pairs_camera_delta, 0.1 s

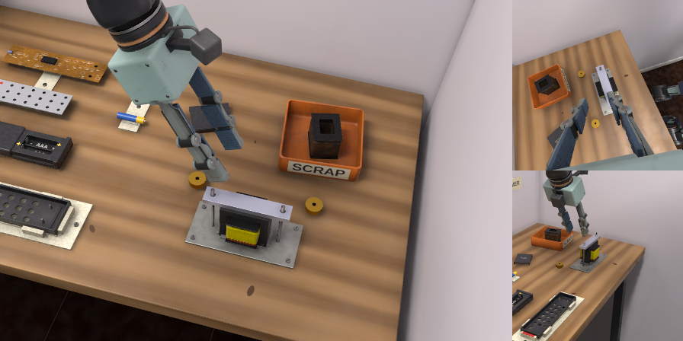R -44 -24 769, 40 67 63, -30 74 -60, 44. Camera 727, 6 -61 -79

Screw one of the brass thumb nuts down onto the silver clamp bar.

position x=-16 y=-15 z=+18 rotation rx=+4.5 ry=-9.3 rz=+10.4
